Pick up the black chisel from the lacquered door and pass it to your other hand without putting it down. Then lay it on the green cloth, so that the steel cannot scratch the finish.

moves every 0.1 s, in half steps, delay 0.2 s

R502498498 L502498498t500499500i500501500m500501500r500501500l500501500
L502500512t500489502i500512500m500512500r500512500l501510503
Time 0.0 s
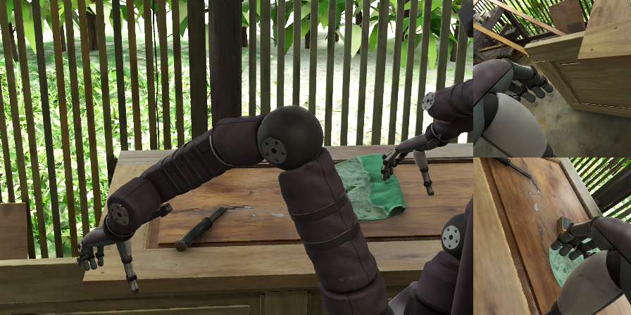C524 R614681611500600500429500570114t515476637i521609641m504609641r487610636l472611618e652583516 L436688519500600500571500430114t515524637i521391641m504391641r487390636l472389618e521584462

L505502532500498502500t500488502l500512502
L510508561498496502500t500484501i500511500m500512500r500512500l500514501
L514510583498494502500t500486500i500512500m500512500r500512500l500511500
L517514601498492502500t500488500i500512500m500512500r500512500l500512500
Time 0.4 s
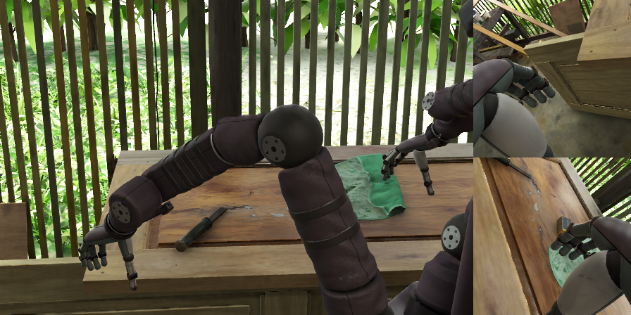C524 R614680611500600500429500570114t515476637i521609641m504609641r487610636l472611618e652583516 L436689523500600500572500430092t515511640i521403641m504403641r487403636l472403621e522585467

L519516610501492504500t500488500i500512500m500512500r500512500l500512500
L524518618501492504500t500489500i500512500m500512500r500512500l500511500
L526520619500492502500t500499500i500501500m500500499r500505500l500503500
L528522619502492502500t500494500i500503499m500501499r500504500l500501500
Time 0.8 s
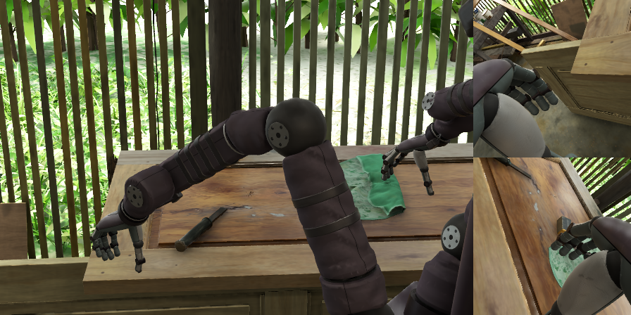C524 R614681611500600500429500570114t515476637i521609641m504609641r487610636l472611618e652583516 L439691539498600499575500433064t515496640i521417641m504417641r487417636l472417621e525588480

L530524617502494502500t500501500i500505500m500505500r500504500l500502500
L532526616504494501500t500499500i500505500m500504501
L534526614504494499500t500499500i500503501m500504501r500502500
L536528614504494499500t500493500i500504500m500501500
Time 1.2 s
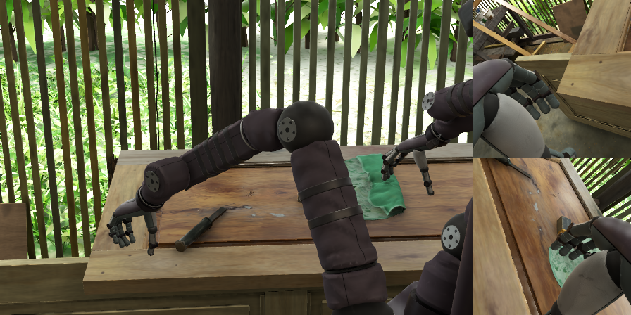C524 R614681611500600500429500570114t515476637i521609641m504609641r487610636l472611618e652583516 L444696563498600500578502437054t515493640i521424641m504423640r488424636l473421621e532597502

L536530614504494499500t501483498i500509498m500504498
L537532611506494499500t500498500i500502499m500502499
L537534611508492497500t500506500i500496500
L541534609508492497500m500499501
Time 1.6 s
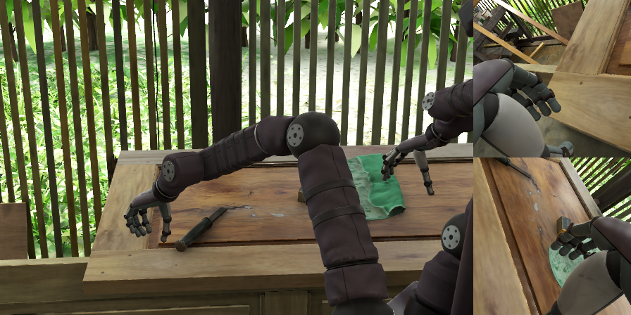C524 R614681611500600500429500570114t515476637i521609641m504609641r487610636l472611618e652583516 L450700581498600501580502440038t516481639i521431640m504426639r488425636l473422621e536606512

L540536607508492497500
L542538606508492497500
L544538604507492495500
L546540604509492494500
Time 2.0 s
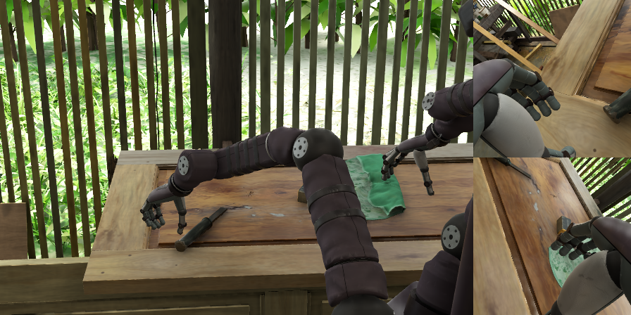C524 R614681611500600500429500570114t515476637i521609641m504609641r487610636l472611618e652583516 L457707601500600505583503444050t515490639i521425640m504425640r488425636l473422621e540618523

L546540602509492492500
L545540596509492492500
L541538586509492492500
L534532571509492494500
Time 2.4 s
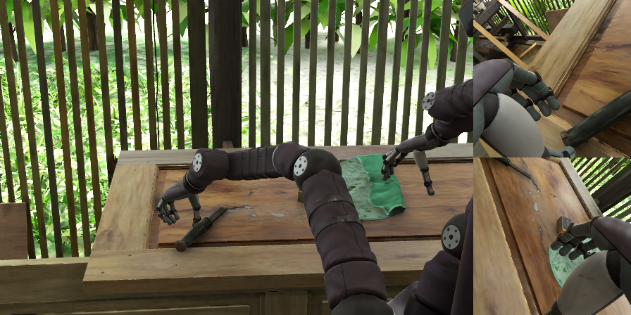C524 R614681611500600500429500570114t515476637i521609641m504609641r487610636l472611618e652583516 L465714620504600509585501448050t515490639i521425640m504425640r488425636l473422621e542633531

L528524556507494495500
L518514535
L511506516504498497500
hold
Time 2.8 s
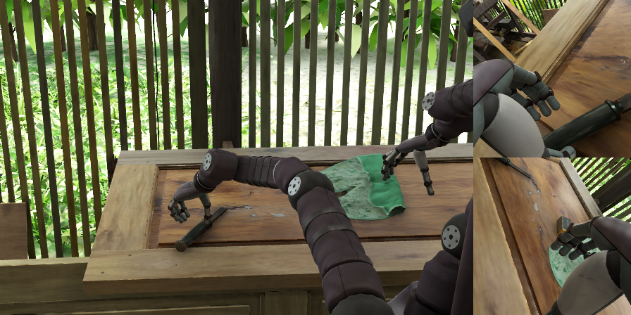C524 R614681611500600500429500570114t515476637i521609641m504609641r487610636l472611618e652583516 L471720633507599513588500452050t515490639i521425640m504425640r488425636l473422621e540648535

hold
hold
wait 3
L499496494
hold
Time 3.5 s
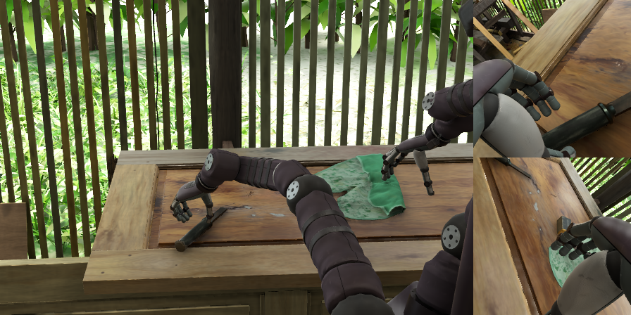C524 R614681611500600500429500570114t515476637i521609641m504609641r487610636l472611618e652583516 L472720634508599515588500452050t515490639i521425640m504425640r488425636l473422621e539650536

hold
hold
L497498496498500500500m500501500r500501500l500501500
L489502494496498503500t500498500i500501500r500503500l500503500
L478510492492494503500t500491500i500505500m500502500
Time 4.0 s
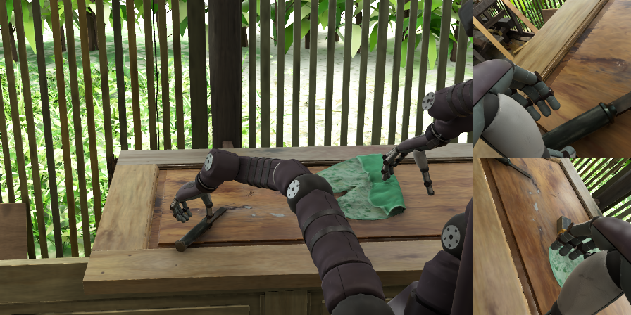C524 R614681611500600500429500570114t515476637i521609641m504609641r487610636l472611618e652583516 L472720634508599515588500452050t515490639i521425640m504425640r488425636l473422621e539650536

L478528490491492506500t500497500i500501500m500501500r500501500
L483546493490492504500t500491499i500505499m500503499
L491554495492496503500t500504500i500500501m500501500
L497550496
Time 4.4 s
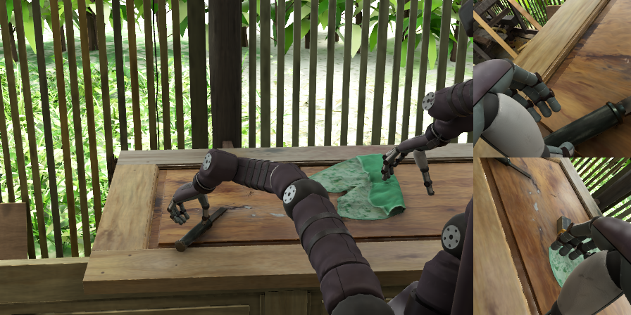C524 R614681611500600500429500570114t515476637i521609641m504609641r487610636l472611618e652583516 L469723633505599510589500455042t515485639i521428640m504427640r488427636l473425621e536657536

L499538496i500498501
L501526496
L499514496
L500506498
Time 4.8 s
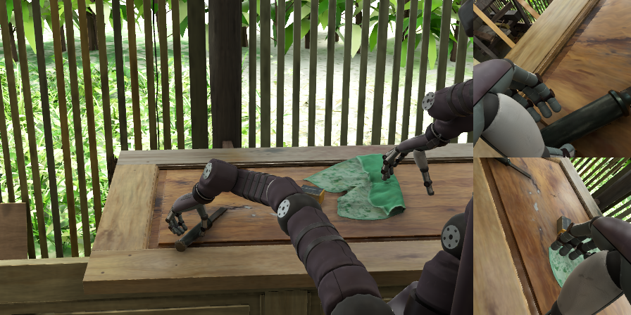C524 R614681611500600500429500570114t515476637i521609641m504609641r487610636l472611618e652583516 L468732632504600508590500456045t515488639i521428641m504428640r488427636l473425621e535663536

hold
hold
hold
Lt500495500i500506499m500505500r500505500l500505500
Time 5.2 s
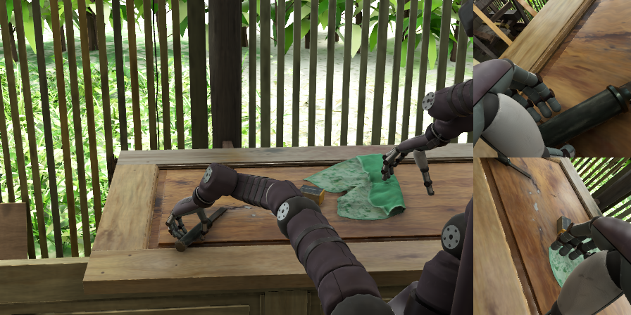C524 R614681611500600500429500570114t515476637i521609641m504609641r487610636l472611618e652583516 L468733632504600508590500456045t515488639i521428641m504428640r488427636l473425621e535664536

hold
Lt500495500i500505500m500505500r500505500l500505500
Lt500496500i500504500m500505500r500505500l500505500
Lt500496500i500504500r500505500l500505500
Lt500496500i500505500m500505500r500505500l500505500
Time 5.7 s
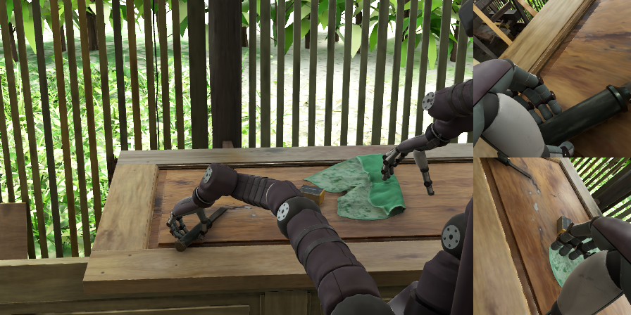C524 R614681611500600500429500570114t515476637i521609641m504609641r487610636l472611618e652583516 L468733632504600508590500456035t515484639i521434640m504434640r488433636l473430621e535664536

Lt500501500i500504500m500505500r500505500l500505500
Lt500499500i500500499m499500500r500501500l500505500
Lt500490498i500503498m500500499r500501499
Lt501480496i499506498m500501499r500502499
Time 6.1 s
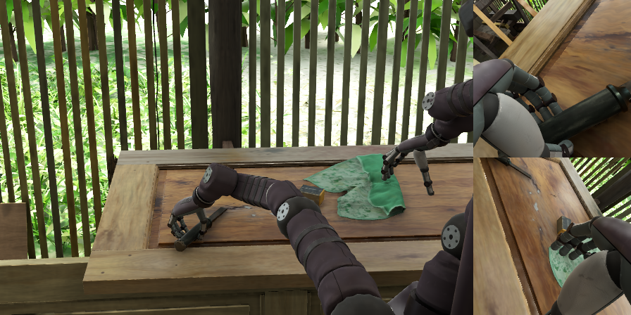C524 R614681611500600500429500570114t515476637i521609641m504609641r487610636l472611618e652583516 L468733633504600508590500456030t515483640i521438641m504438641r487438636l473436621e535664536

Lt501477495i499509497m501505498
Lt501480496i499510497l500501499
Lt500480495i500513496m500507497l500503499
Lr501503499l500502499
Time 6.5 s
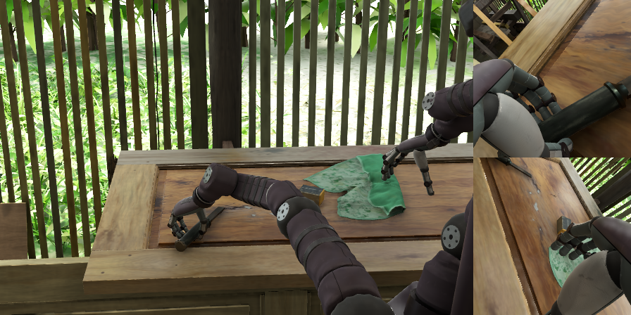C524 R614681611500600500429500570114t515476637i521609641m504609641r487610636l472611618e652583516 L468733632504600508590500456027t516480639i521437640m504437640r487438636l473439621e535664536

Ll500501500
Lm500506498
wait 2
R495496505503496506500t500510502i500488500m500488500r500488500l501491503 L502482498
R490492514508490511500t500511502l501490502 L504466497
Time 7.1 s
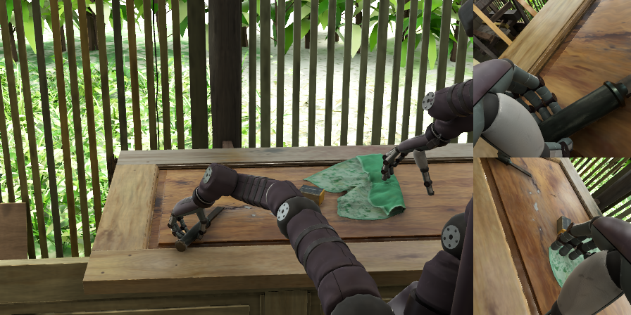C524 R614681611500600500429500570114t515476637i521609641m504609641r487610636l472611618e652583516 L468734633504600508590500456027t516480639i521438640m504438640r488438636l472440621e535664536

R484488525513484518500t500513501i500489500m500488500r500488500l500488501 L512442498501498496500
R479486532516480522500t500513500i500488500m500488500r500488500l500489500 L520428499503498491500
R474484537517476526500t500513500i500488500m500488500r500488500l500488500 L528422499507496479500
R472482539519474527500t500512500i500488500m500488500r500488500l500488500 L534426498508494466500
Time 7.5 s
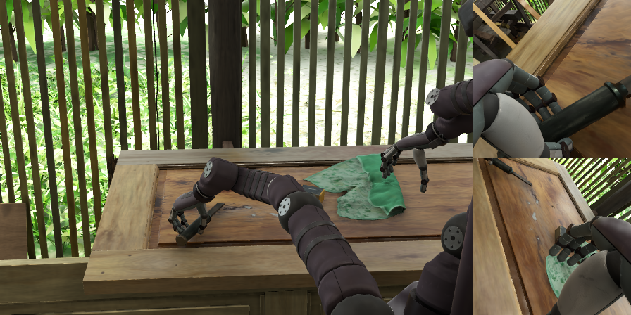C524 R612679615493600504425492566091t515490640i521596641m504596641r488596636l473597621e655584518 L469728633505600508590499457027t516480639i521438640m504438640r488438636l472440620e535661536

R471482542519474529500t500512500i500488500m500488500r500488500l500489500 L534438496511494458500
R471482542519474531500t500503500i500499500m500499500r500495500l500496500 L534446498510494454500
R471484542519474531500t500511500i500495499m500498499r500496500l500497500 L536452500512494453500
R473484541519472531500t500499500i500496500m500496500r500497500l500497500 L540454499512492453500
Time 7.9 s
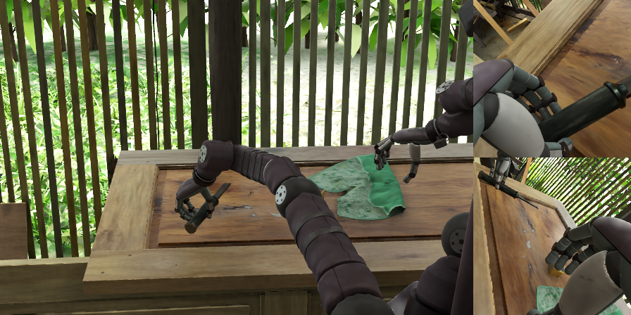C524 R606677622476596512419473551059t515506640i521579641m504579641r488580636l473582621e664588526 L476716633524596514590483460027t516480639i521438640m504438640r488438636l472440620e533651535

R473484541521472531500t499500500m500495500 L546456498510492454500t498480495l501501500
R472486539521472531500t500498500i500499500m500499500 L550460498510492454500
R470488538519474531500t501512499i500494499m500498499 L553460499510494454500
R470490536519474531500t500501500i500499500m500499500e559588575 L557462499513492455500
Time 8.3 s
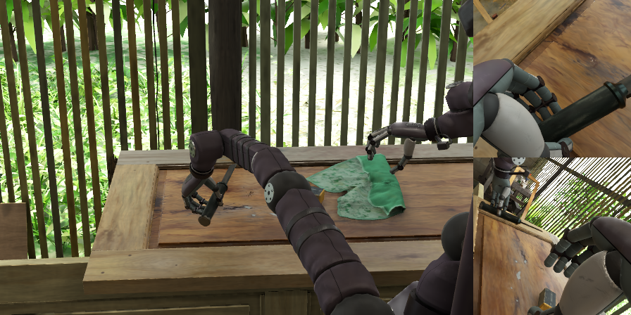C524 R600674631456588518419452533054t515507640i521576641m504577640r488576636l473579621e673596537 L484708634548585521584462462027t516480639i521438640m504438640r488438636l473440621e527646532

R468490536519474529500t500504500i500497500m500497500 L560464498511492456500e490468490
R468490536519472529500t500495500i500503500m500500501 L565464501511492456500e494470489
R469492534519472529500i500502500 L567464503510494454500e491476485
R469494532519474531500t500496500 L569466500512494453500e489470486
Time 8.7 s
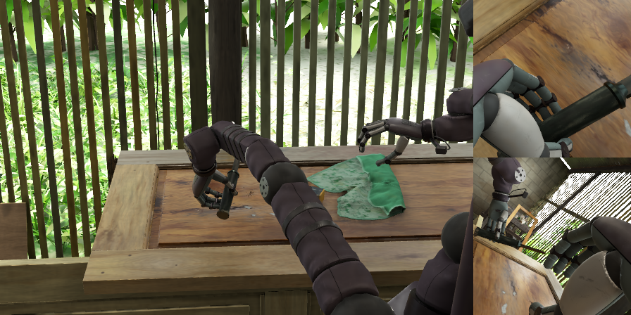C524 R594671638438576519425435513046t515512640i521573640m504575640r488576636l473579621e683610550 L495701635568567529573443463027t516480639i521438640m504438640r488438636l473440621e525640529

R469494530521474531500 L571466500512494453500
R468494528521474531500 L577468501513492455500
R468494528521474529500 L580468503511492456500
R468496526519474529500 L582470502511492456500
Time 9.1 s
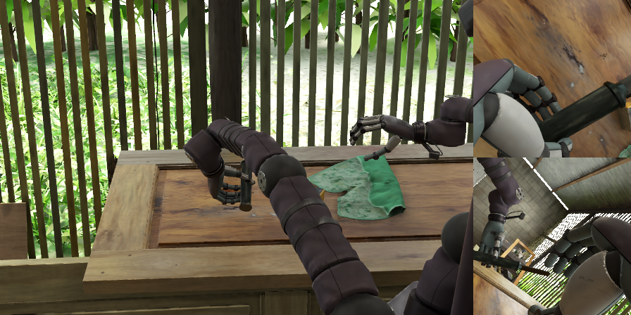C524 R587670644422561515438422493052t515509640i521575640m504576641r488576636l473579621e689629563 L509695636582543536556427461027t516480639i521438640m504438640r488438636l473440621e523634527

R467496522519474529500 L584470502510494454500
R467500520519472531500 L585472502512494453500
R467500518519472529500 L586470504513494455500
R464502516519474529500 L588470503511492456500
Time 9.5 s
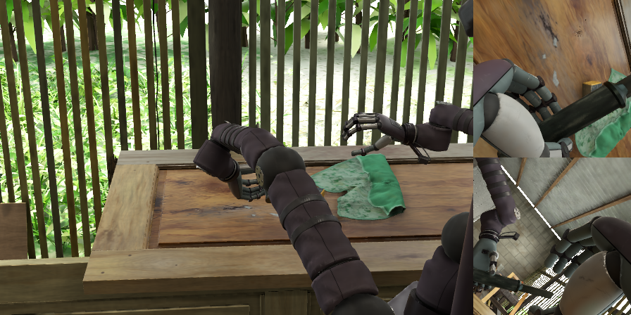C524 R580668649410542507458414472052t515508640i521575640m504576641r488576636l473579621e685651579 L525688638589514543533416457027t516480639i521438640m504438640r488438636l473440621e521628523

R464502514519474529500 L590470505511492456500
R465504510519474529500 L592472503511494456500
R466504506517476528500 L584474504509494460500
R466504502516480524500e430544544 L574476504508494464500
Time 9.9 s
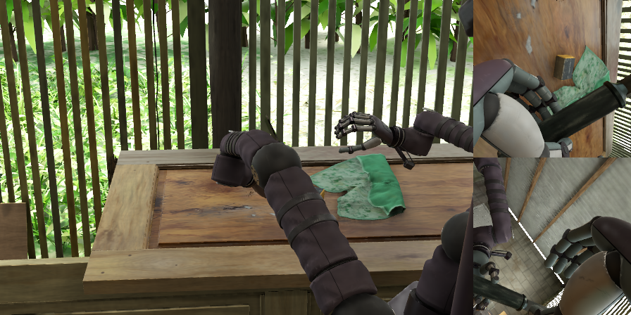C524 R575668651404527497477412458052t515508640i521575640m504576641r488576636l473579621e678662587 L539682639588490547515413453027t516479639i521438640m504438640r488438636l473440621e520626521

R465504498511486516500e443516534 L557480500507496472500
R464504494508490509500e454500526 L542486499507498479500
R475502494e474494515 L526490498
Re487498506
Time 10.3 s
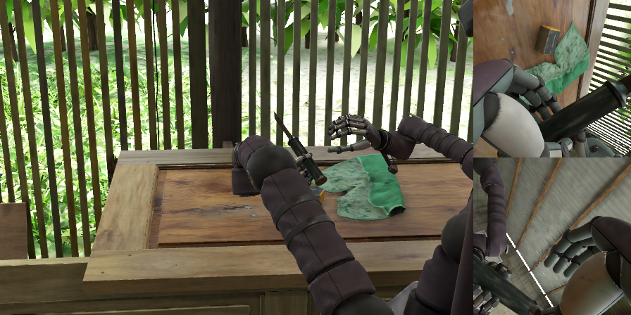C524 R569669652402515487494414449052t515508640i521575640m504576641r488576636l473579621e666670595 L551678640582470549498414449027t516479639i521438640m504438640r488438636l473440621e518626520

hold
hold
hold
hold
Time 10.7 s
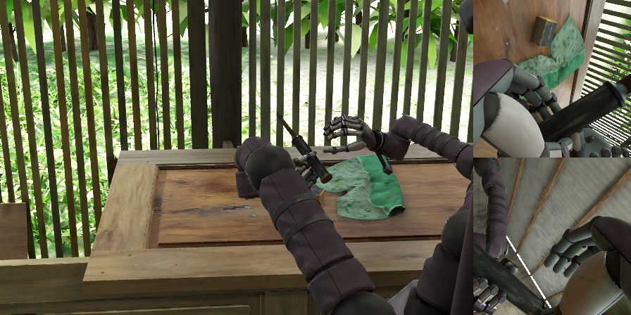C524 R566669651402514486495415448052t515508640i521575640m504576641r488576636l473579621e663669597 L553677640581466549495415448027t516479639i521438640m504438640r488438636l473440621e517627521

hold
R499494494
R501494494 Ll499501500
hold
R501496496
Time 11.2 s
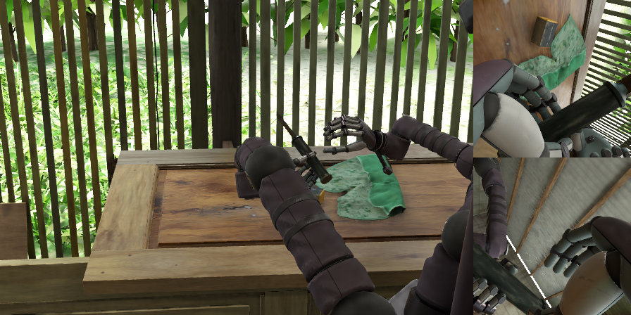C524 R566669651402514486495415448052t515508640i521575640m504576641r488576636l473579621e663669597 L553677640581466549495414448027t516479639i521438640m504438640r488438636l473440621e517627521

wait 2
R485502494498498498500t500502500i500499500m500499500r500497500l500497500 Lt498480495l500502499
R470506493495498497500t500507499i500497499m500497499
R452510490495496497500t500503500i500499500m500499500r500498500
R443512487495496497500t500507500i500496500m500498500
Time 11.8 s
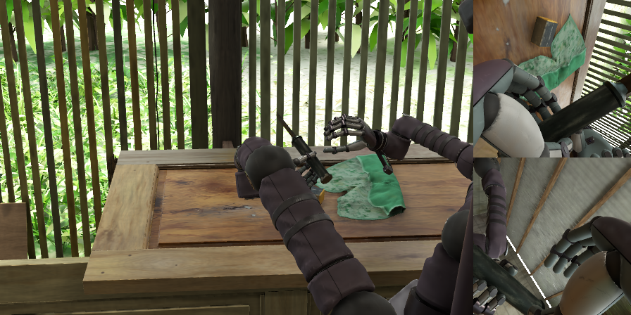C524 R565669651402515485495414449050t515509640i521574640m504575641r488575636l473577621e662669597 L553677640581466549495414448027t516479639i521438640m504438640r488438636l472440621e517627521

R442512483t500499500i500500501m500499500
R449510484t500505499i500497499m500497499 Ll501501500
R461506484t500496500i500502500m500501500
R472504489m500501500
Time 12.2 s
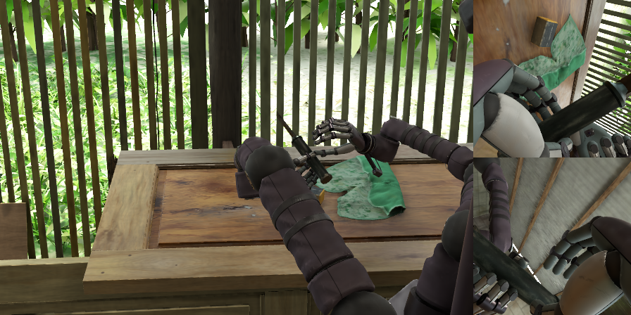C524 R556672649403516483494413451043t515514639i521572640m504573640r488574636l473576621e658671599 L553677640581466549495414448027t516479639i521438640m504438640r488438636l472440620e517627521

Ri500502501
hold
R499498496
hold
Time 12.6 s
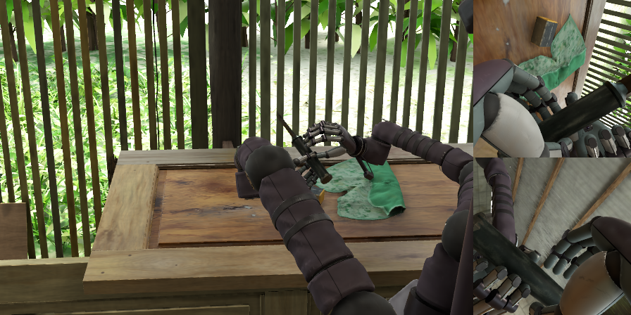C524 R551673648403516483494413451047t515512639i521573641m504573640r488574636l473576621e656672600 L553677640581466549495414448027t516479639i521438640m504438640r488438636l473440621e517627521

hold
Rt500505500i500495500m500495500r500495500l500495500
hold
Rt500505500i500495500m500495500r500495500l500495500
Rt500504500i500495500m500495500r500495500l500495500
Ri500495500r500495500l500495500
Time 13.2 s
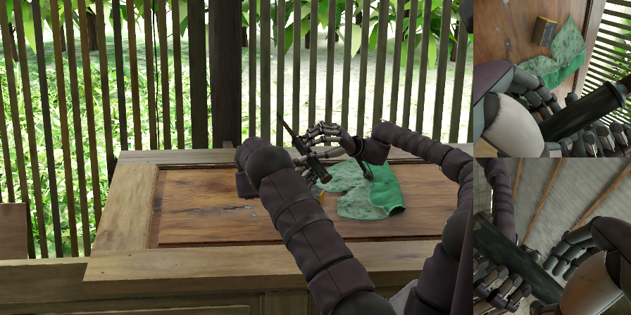C524 R551673647403516483494413451038t515516639i521569641m504569640r488569636l473572621e657672600 L553677640581466549495414448027t516479639i521438640m504438640r488438636l473440621e517627521

Rt500503500i500495500m500495500r500495500l500495500
Rt500499500i500495500m500495500r500495500l500495500
Ri500499500m500495500r500495500l500495500
Rt500509498i500496498m500499499r500496500l500496500
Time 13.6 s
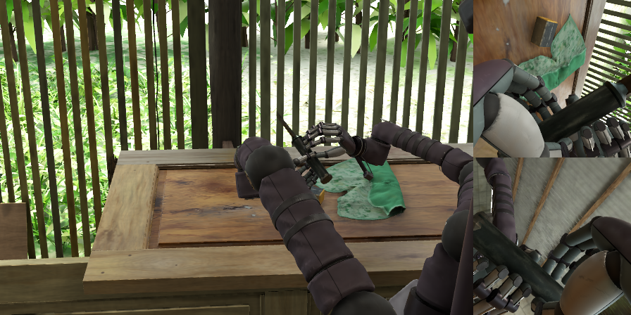C524 R551673647403516483494413451031t515518640i521564641m504564640r488564636l473566621e657672600 L553677640581466549495414448027t516479639i521438640m504438640r488438636l473440621e517627521

Rt501520496i499492496m500499498
Rt502527494i499488496m500496498
Rt502524494i499487496m500494498r500496498
Rt502524494i499486495m500492497l500499500
